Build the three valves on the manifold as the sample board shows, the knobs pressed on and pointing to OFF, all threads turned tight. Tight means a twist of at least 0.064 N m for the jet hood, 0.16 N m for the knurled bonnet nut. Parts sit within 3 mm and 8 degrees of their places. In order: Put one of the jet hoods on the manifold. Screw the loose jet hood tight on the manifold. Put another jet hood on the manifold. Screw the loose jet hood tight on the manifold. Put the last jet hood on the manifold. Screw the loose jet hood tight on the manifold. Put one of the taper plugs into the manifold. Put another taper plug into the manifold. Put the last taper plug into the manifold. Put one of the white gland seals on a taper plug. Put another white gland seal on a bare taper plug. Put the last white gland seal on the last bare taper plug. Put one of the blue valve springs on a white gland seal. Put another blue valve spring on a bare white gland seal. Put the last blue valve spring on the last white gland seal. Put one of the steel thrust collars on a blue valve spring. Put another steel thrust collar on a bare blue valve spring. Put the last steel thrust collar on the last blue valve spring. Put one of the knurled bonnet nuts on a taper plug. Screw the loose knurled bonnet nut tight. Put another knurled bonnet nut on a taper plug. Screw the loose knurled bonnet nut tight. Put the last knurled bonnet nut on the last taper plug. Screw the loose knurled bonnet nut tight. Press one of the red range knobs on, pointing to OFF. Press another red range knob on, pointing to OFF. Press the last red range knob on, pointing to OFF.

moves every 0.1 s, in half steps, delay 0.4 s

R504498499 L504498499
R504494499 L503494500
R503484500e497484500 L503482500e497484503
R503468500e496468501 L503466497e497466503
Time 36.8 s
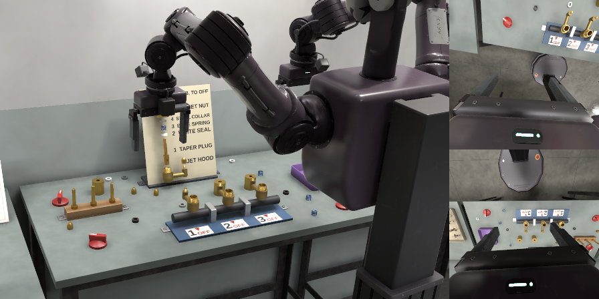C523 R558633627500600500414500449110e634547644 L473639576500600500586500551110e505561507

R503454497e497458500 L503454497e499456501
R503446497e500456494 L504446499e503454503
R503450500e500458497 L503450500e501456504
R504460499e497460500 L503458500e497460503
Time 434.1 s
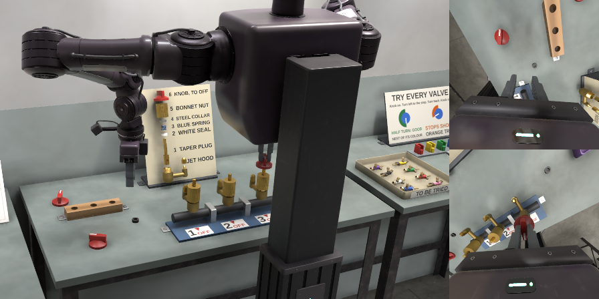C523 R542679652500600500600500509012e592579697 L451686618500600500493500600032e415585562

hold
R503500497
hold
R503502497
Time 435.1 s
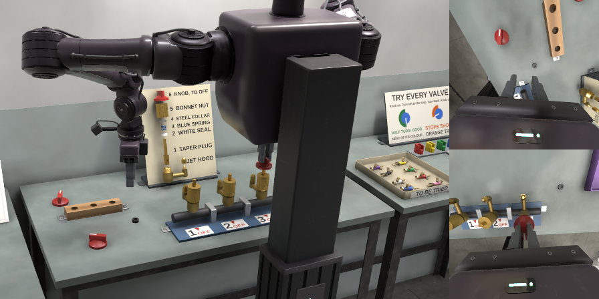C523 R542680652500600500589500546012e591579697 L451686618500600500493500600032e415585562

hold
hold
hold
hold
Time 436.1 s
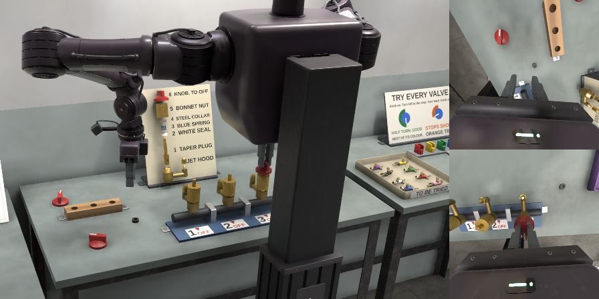C523 R543683652499600500589500546012e591581697 L451686618500600500493500600032e415585562

R501504499
R501508499
R504510499
R503512500
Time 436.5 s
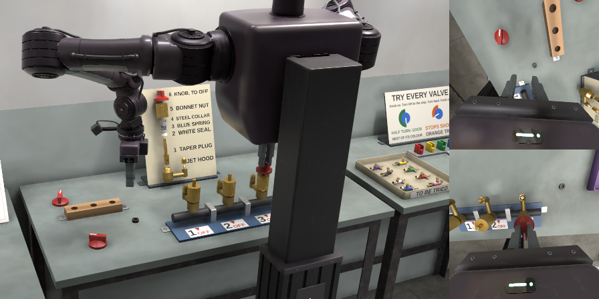C523 R543683652499600500589500546012e591581697 L451686618500600500493500600032e415585562

R503512500
R503516500
R503520500
R503522500
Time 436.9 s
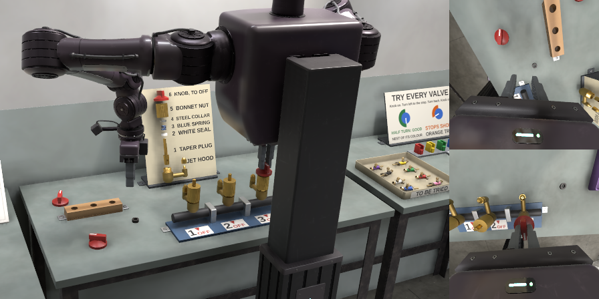C523 R543685652499600500589500546012e591582697 L451686618500600500493500600032e415585562

R503524500
hold
hold
R504518502
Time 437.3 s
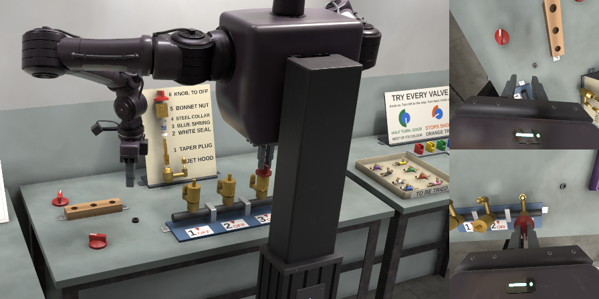C523 R543685652500600501589500546012e591583697 L451686618500600500493500600032e415585562

R506512500
R506506500
R503500500500502500500
R503500500501504499500
R504498499501506499500
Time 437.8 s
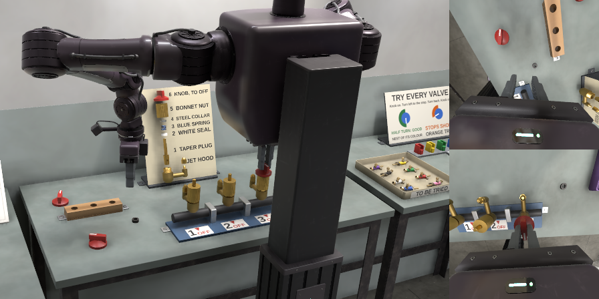C523 R543685652500600500589500546012e591583697 L451686618500600500493500600032e415585562

R504496499
R504494499
hold
hold
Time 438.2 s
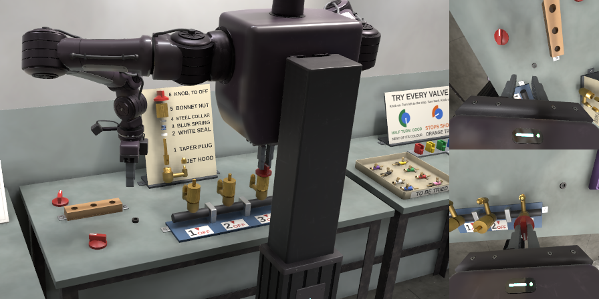C523 R543685652500600500590500544012e591583697 L451686618500600500493500600032e415585562

R503494500500500500514
hold
hold
R503496497
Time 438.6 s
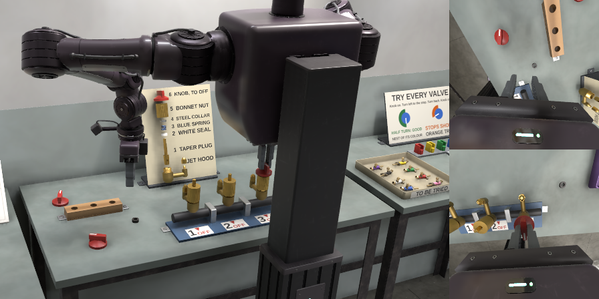C523 R543685652500600500590500543012e591583697 L451686618500600500493500600032e415585562

hold
hold
R501490501500500500538
R503470503
